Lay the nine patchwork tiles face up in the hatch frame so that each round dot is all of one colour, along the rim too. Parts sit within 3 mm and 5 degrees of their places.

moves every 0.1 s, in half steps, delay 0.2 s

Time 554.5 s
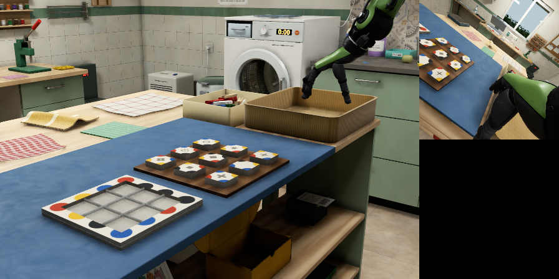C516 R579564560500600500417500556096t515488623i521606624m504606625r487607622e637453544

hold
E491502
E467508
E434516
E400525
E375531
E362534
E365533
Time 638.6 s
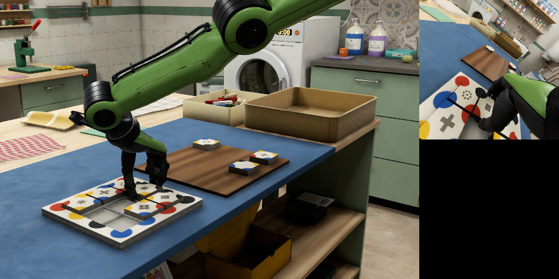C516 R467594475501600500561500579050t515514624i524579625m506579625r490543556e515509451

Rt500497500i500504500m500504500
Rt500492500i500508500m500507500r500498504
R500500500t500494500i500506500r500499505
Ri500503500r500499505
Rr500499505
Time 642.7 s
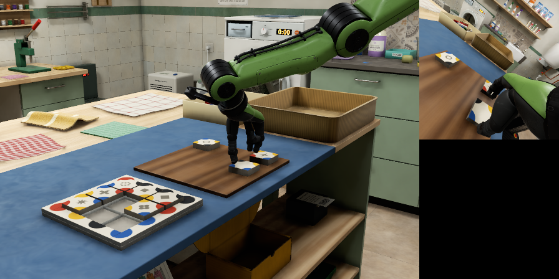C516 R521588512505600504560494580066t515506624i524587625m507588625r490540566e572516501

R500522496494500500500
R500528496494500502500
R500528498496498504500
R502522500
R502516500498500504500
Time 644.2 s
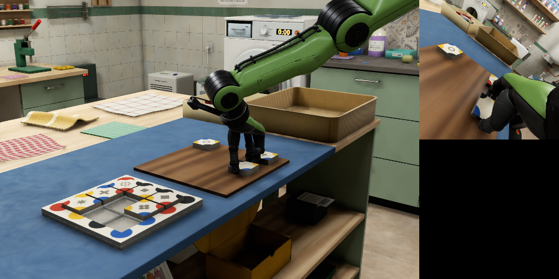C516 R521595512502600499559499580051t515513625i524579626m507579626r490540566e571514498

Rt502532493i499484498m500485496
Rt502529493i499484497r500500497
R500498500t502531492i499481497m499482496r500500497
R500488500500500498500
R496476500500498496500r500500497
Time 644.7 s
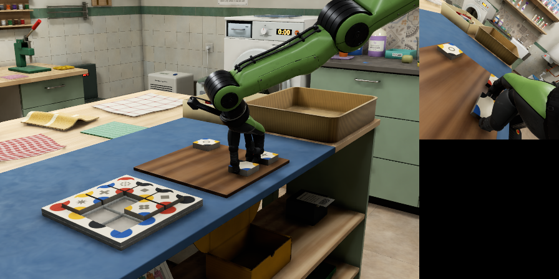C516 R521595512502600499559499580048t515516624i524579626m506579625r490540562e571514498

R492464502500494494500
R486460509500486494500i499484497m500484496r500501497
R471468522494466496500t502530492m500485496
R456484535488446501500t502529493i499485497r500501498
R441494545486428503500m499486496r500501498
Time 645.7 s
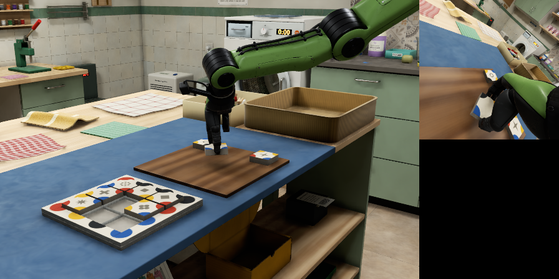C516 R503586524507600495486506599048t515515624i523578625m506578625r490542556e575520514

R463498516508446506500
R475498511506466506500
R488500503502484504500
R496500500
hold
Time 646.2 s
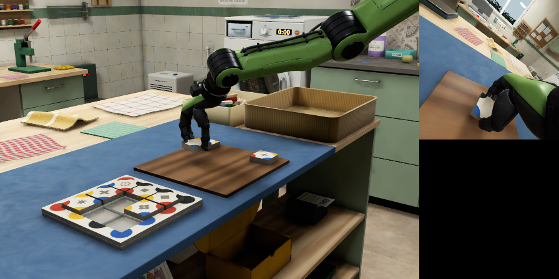C516 R492586530503600505440498580048t515515624i523578626m506578625r490543556e578521523

R500498500500500500500t502529493
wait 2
B501500500
B508500507
B521500518
B537501532
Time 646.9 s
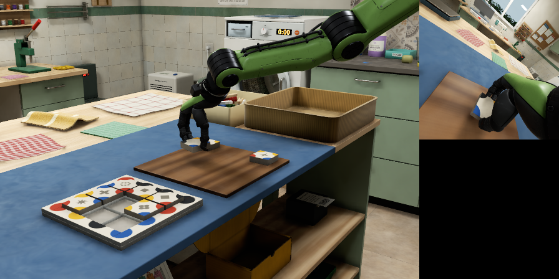C516 R492586529503600505439498579048t515515624i523578626m506578625r490544556e577521521

R496502488 B550502543
R496502486 B558503550
B561503551
B559503548
B552502542
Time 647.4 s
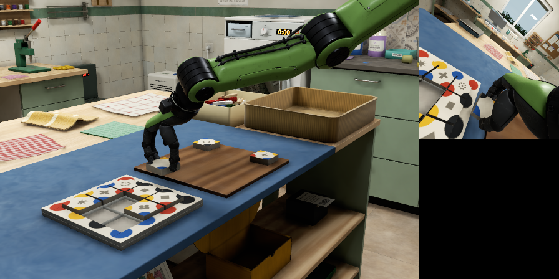C516 R471586479503600506428498569048t515515624i523578626m506578625r490544556e557522486

B540501533
R501498504 B526501522
B512500510
R502496509
hold
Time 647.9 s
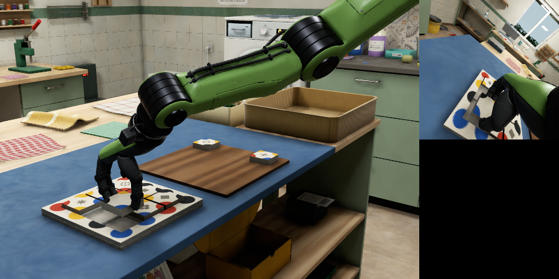C516 R461586442502600506421498561048t515515624i523578626m506578625r490544556e545522458

hold
hold
hold
hold
hold
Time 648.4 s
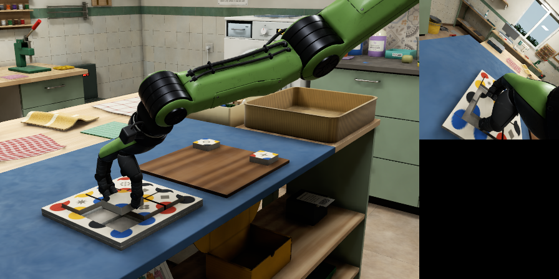C516 R461586444502600506421498561048t515515624i523578626m506578625r490544556e546521459

hold
hold
hold
Rt503528493i499486497
hold
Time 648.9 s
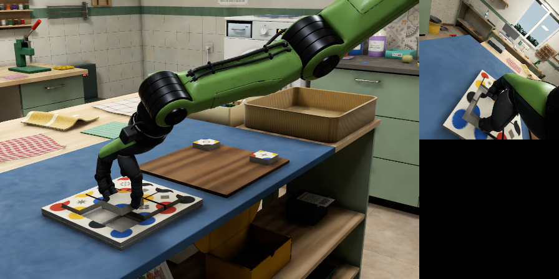C516 R461586444502600506421498561048t515515624i523578626m506578625r490544556e546521459

hold
hold
R498514498497498504500t502529493i499485498
R498528498495498505500
R500536500493498505500
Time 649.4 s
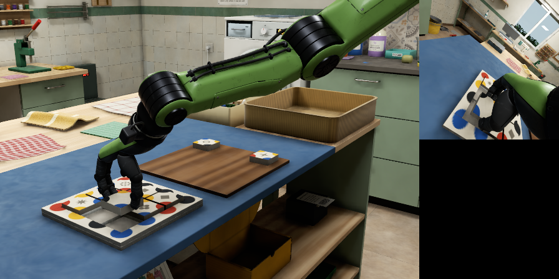C516 R461586444502600506421498561048t516515624i523578625m506578625r490544556e546521459

R500532500493498503500
R500524498495500503500
R500514498496500501500
hold
Rt501529493
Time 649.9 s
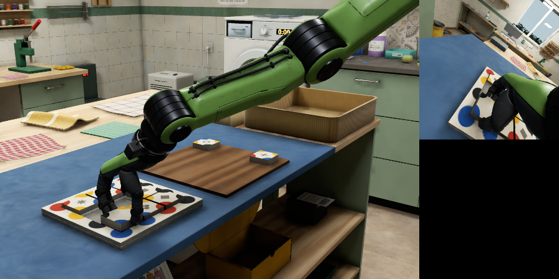C516 R461594444499600500420499560048t516515624i524578626m506578625r490544556e547523458

R502500500
hold
R502500500t501522496i499489498m500490497
Rt500507499i500496499m500496499
Rt500499500i500501500m500501500
Rt500498500i500502500m500502500
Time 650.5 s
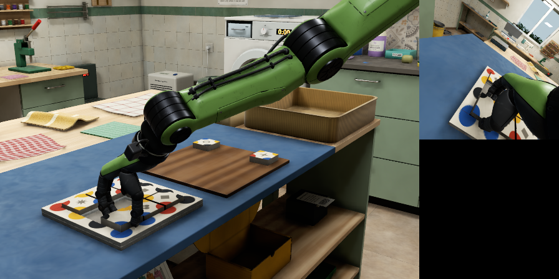C516 R461594444499600500420499560049t516515624i524579625m507579625r490544556e547523457

Rt500497500i500503500m500503500
Rt500496500i500504500m500504500
Rt500490500i500507500m500507500r500498504
Ri500505500m500505500r500497506
Rt499492500r500497507
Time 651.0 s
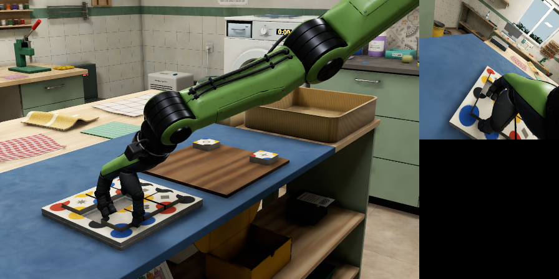C516 R461594444499600500420499560060t516510624i524585625m507584625r490543557e547523457

Rr500499505
Rt499498500r500500504
R500490500502500500500t499500500
R502480502504502499500t500501500
R504474511505512497500t500504500
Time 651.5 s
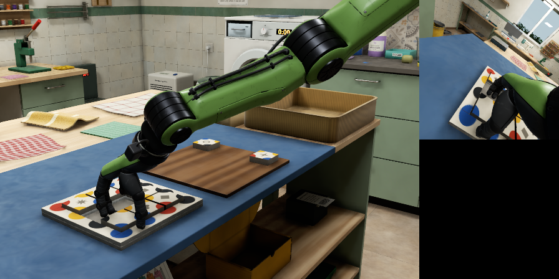C516 R461594444499600500420499560070t515502624i524587625m507587625r490540565e547523458

R507474524503524495500
R514482542501542494500
R525492558502558492500
R535496570502570492500
R541494578504578493500
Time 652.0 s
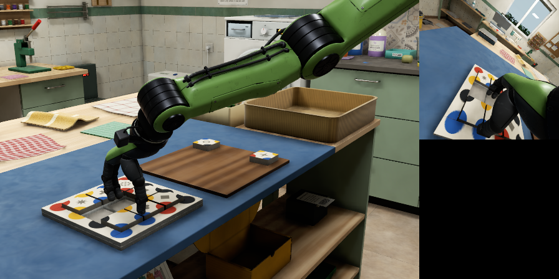C516 R463589450503600502435500576067t515506624i524587625m507587625r490540565e545521458

R544492574505574495500
R542492564507564497500
R533494548504546499500
R522494531504530499500
R511496515502514498500
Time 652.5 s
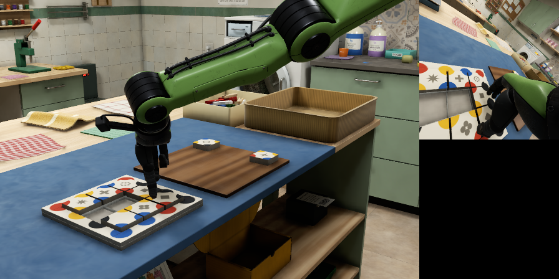C516 R473588468508600502492499600067t515506624i524587625m507587625r490540565e540513454

hold
R502500500
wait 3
B501500497
B504500489
B509500476
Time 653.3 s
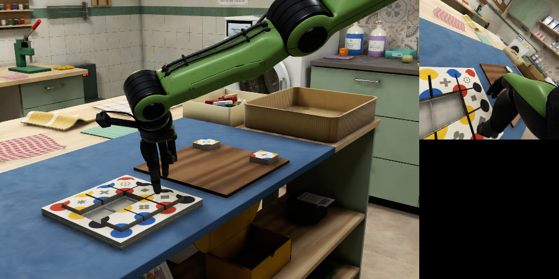C516 R475587471509600502501498600067t515506624i524587625m507587625r490540565e539510453

R500500502 B514500463
R498500502500502500500 B518499452
R498500502 B521499442
R500500502 B524499434
B527498428
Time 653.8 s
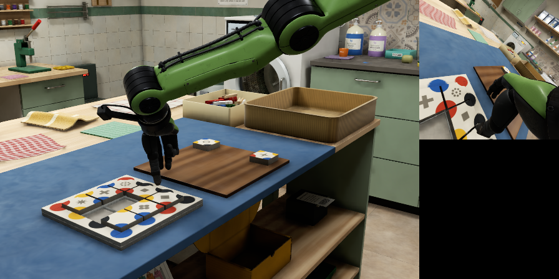C516 R475587487509600501513498599067t515506624i524587625m507587625r490540565e535510464

R500500502 B529498422
B530498420
B530498420
B529498421
B528498425
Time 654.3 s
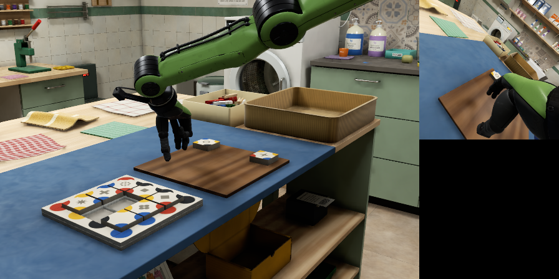C516 R482587524509600498539498592067t515506624i524587625m507587625r490540565e534510486

B525498431
B522498439
R499500498 B519499449
B515499461
R498500496 B511499472
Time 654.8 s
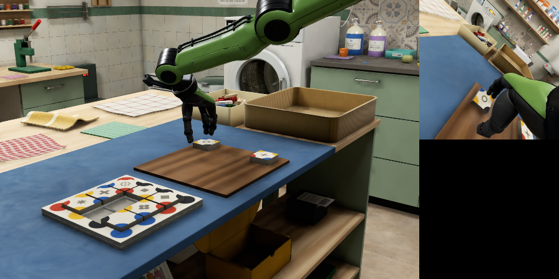C516 R496587554509600496560498580067t515506624i524587625m507587625r490540565e537510502

B506499484
R500498496
hold
hold
hold
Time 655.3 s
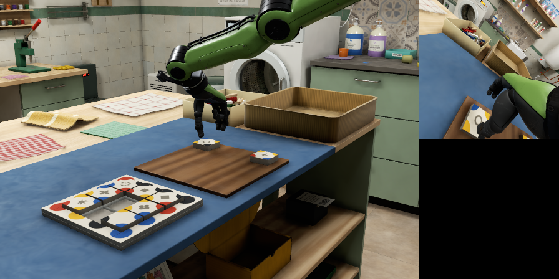C516 R502587563508600495566498575067t515506624i524587625m507587625r490540565e539510508

hold
R492508491501498502500
R485516481502496503500
R484526479504494507500
R488530484504496507500
